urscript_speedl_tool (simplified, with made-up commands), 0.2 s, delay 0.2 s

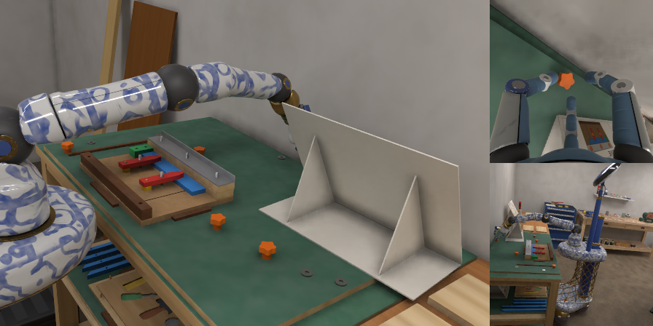R 251 517 1267, 59 80 13, 59 -31 -75, 48, tips 0 -32 147, 27 16 147, -28 16 147. Base. Camera 593, 3 39 92, 100 -8 0

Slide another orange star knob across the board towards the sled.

speedl(in_tool([-0.030, -0.023, 0.058, -0.02, 0.00, -0.01]), a=5)
rq_move(170)
set_thumb([0.000, 0.000, 0.000])
set_index([0.000, 0.000, 0.000])
set_middle([0.000, 0.000, 0.000])
set_base([0.000, 0.000, 0.00])
